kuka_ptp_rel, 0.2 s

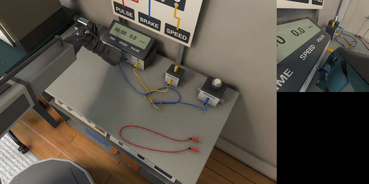R joints -30 77 214 -44 -67 121, 767 266 30, 38 15 -91, 36 -93 0, 0, tips 18 37 103, 19 58 104, 7 32 70, -8 29 64, -17 31 57. Torso joints 578. Base. Camera 456 -329 827, 29 42 -86, 79 -61 -3

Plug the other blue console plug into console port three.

PTP_REL {A1 0.00, A2 0.02, A3 1.0, A4 0.00, A5 -0.01, A6 -0.01}
SET_thumb({thumb_x -1.0, thumb_y -1.1, thumb_z 0.8})
SET_index({index_x -0.2, index_y 1.0, index_z 0.9})
